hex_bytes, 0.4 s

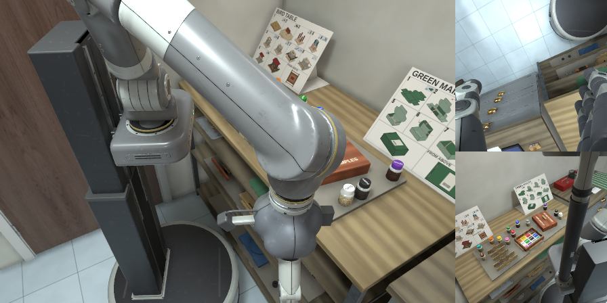R 75 515 287, 0 100 0, -2 0 100, 152, tips 0 -92 176, 30 90 178, 0 90 178, -30 90 178. Base. Camera 1633, -2 65 76, 100 3 0

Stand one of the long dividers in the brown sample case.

7EF80D7FC8008008000008008008008008008008008008008008008007F880095E
